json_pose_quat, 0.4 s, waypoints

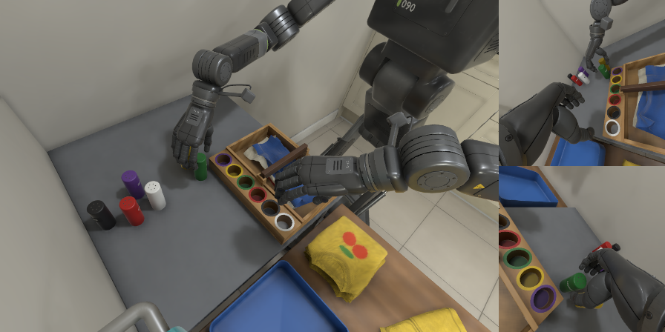R 616 -77 89, 0 0 -100, 82 57 0, 51, tips 15 14 124, 21 80 125, 4 81 125, -13 81 121, -27 83 110. L 510 180 192, 12 -12 -98, -69 70 -17, 55, tips 15 -12 124, 21 -82 125, 4 -82 125, -13 -83 122, -27 -85 109. Base. Camera 764 342 608, -37 -50 -78, -86 51 8
{"right": {"position": [0.616, -0.077, 0.089], "rotation": [0.001, -0.463, -0.886, 0.001], "gripper": 0.051, "thumb": [0.015, 0.014, 0.124], "index": [0.021, 0.080, 0.125], "middle": [0.004, 0.081, 0.125], "ring": [-0.013, 0.081, 0.121], "little": [-0.027, 0.083, 0.110]}, "left": {"position": [0.510, 0.180, 0.192], "rotation": [0.033, -0.378, 0.922, -0.081], "gripper": 0.055, "thumb": [0.015, -0.012, 0.124], "index": [0.021, -0.082, 0.125], "middle": [0.004, -0.082, 0.125], "ring": [-0.013, -0.083, 0.122], "little": [-0.027, -0.085, 0.109]}, "base": [0.000, 0.000, 0.000]}

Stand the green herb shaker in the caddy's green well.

{"right": {"position": [0.616, -0.077, 0.073], "index": [0.022, 0.080, 0.125], "middle": [0.004, 0.080, 0.125], "ring": [-0.013, 0.080, 0.121], "little": [-0.027, 0.082, 0.110]}, "left": {"gripper": 0.056, "index": [0.021, -0.081, 0.125], "ring": [-0.013, -0.082, 0.122]}}
